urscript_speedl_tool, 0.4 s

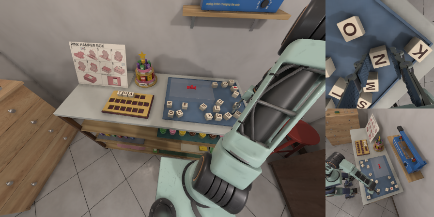R 478 566 380, 0 100 0, 69 0 -73, 43. Base. Camera 1431, 0 81 59, 100 0 0

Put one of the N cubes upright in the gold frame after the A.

speedl(in_tool([0.001, 0.000, 0.000, 0.00, 0.00, 0.00]), a=5)
rq_move(203)
set_base([0.000, 0.000, 0.000])
